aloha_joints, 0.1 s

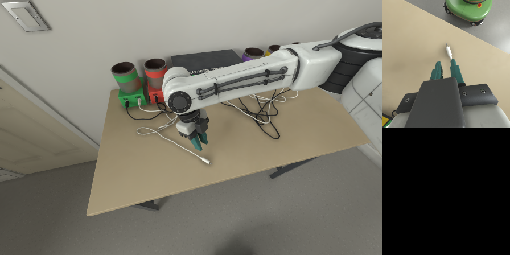R joints 33 90 -101 118 102 -95 -131, 716 89 86, -32 -23 -92, -58 81 0, 23. Torso joints 430. Base. Head -14 54. Camera 513 177 491, 56 -15 -81, -25 -97 0
[0.574, 1.569, -1.771, 2.054, 1.776, -1.661, -2.285, 0.25, 0.430, 0.000, 0.000, 0.000, -0.252, 0.949]

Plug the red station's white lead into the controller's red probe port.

[0.598, 1.555, -1.803, 2.159, 1.725, -1.662, -2.315, 0.25, 0.430, 0.000, 0.000, 0.000, -0.254, 0.950]
